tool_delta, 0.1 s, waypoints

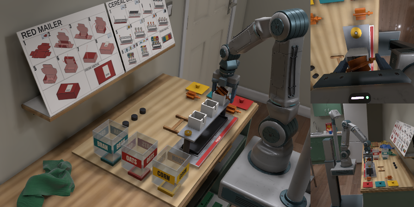R 339 797 1326, 0 100 0, 84 0 -55, 79. Base. Camera 967, 2 54 84, 100 -4 0

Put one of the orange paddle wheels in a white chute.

R500500502500500501501 B500500500
